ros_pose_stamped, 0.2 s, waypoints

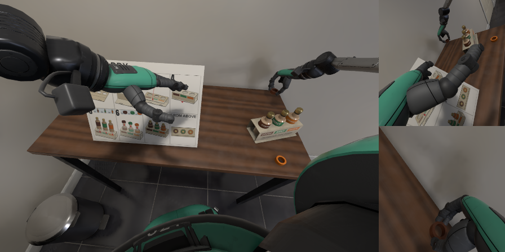R 523 -610 67, 3 0 -100, 100 2 3, 28, tips 15 23 124, 24 66 126, 6 68 125, -10 41 58, -21 40 52. L 368 -14 241, 5 -12 -99, -38 91 -14, 82, tips 116 -44 45, 27 -143 97, 3 -139 116, -7 -127 114, -17 -39 55. Base. Camera 119 -24 491, 57 -20 -80, -29 -96 3
right_pose: {position: {x: 0.5228, y: -0.6101, z: 0.0673}, orientation: {x: 0.699, y: 0.715, z: 0.009, w: 0.011}}
right_gripper: {position: 0.0283}
right_thumb: {thumb_x: 0.0154, thumb_y: 0.0233, thumb_z: 0.1244}
right_index: {index_x: 0.0237, index_y: 0.0656, index_z: 0.1260}
right_middle: {middle_x: 0.0062, middle_y: 0.0677, middle_z: 0.1250}
right_ring: {ring_x: -0.0098, ring_y: 0.0411, ring_z: 0.0576}
right_little: {little_x: -0.0215, little_y: 0.0404, little_z: 0.0523}
left_pose: {position: {x: 0.3682, y: -0.0143, z: 0.2410}, orientation: {x: -0.196, y: 0.978, z: -0.066, w: 0.014}}
left_gripper: {position: 0.0821}
left_thumb: {thumb_x: 0.1159, thumb_y: -0.0441, thumb_z: 0.0454}
left_index: {index_x: 0.0271, index_y: -0.1430, index_z: 0.0971}
left_middle: {middle_x: 0.0027, middle_y: -0.1394, middle_z: 0.1160}
left_ring: {ring_x: -0.0071, ring_y: -0.1271, ring_z: 0.1136}
left_little: {little_x: -0.0169, little_y: -0.0395, little_z: 0.0547}
base: {forward: 0.0000, left: 0.0000, turn_left: 0.000}

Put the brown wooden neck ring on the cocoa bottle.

right_pose: {position: {x: 0.5211, y: -0.6089, z: 0.1196}, orientation: {x: 0.701, y: 0.713, z: 0.006, w: 0.005}}
right_gripper: {position: 0.0141}
right_thumb: {thumb_x: 0.0168, thumb_y: 0.0386, thumb_z: 0.1207}
right_index: {index_x: 0.0227, index_y: 0.0573, index_z: 0.1238}
right_middle: {middle_x: 0.0061, middle_y: 0.0617, middle_z: 0.1230}
right_ring: {ring_x: -0.0099, ring_y: 0.0415, ring_z: 0.0566}
right_little: {little_x: -0.0211, little_y: 0.0404, little_z: 0.0523}
left_pose: {position: {x: 0.3677, y: -0.0146, z: 0.2401}, orientation: {x: -0.196, y: 0.978, z: -0.066, w: 0.015}}
left_gripper: {position: 0.0814}
left_thumb: {thumb_x: 0.1159, thumb_y: -0.0438, thumb_z: 0.0446}
left_index: {index_x: 0.0270, index_y: -0.1431, index_z: 0.0970}
left_middle: {middle_x: -0.0013, middle_y: -0.1385, middle_z: 0.1166}
left_ring: {ring_x: -0.0033, ring_y: -0.1273, ring_z: 0.1129}
left_little: {little_x: -0.0166, little_y: -0.0390, little_z: 0.0551}
base: {forward: -0.0002, left: 0.0000, turn_left: 0.000}
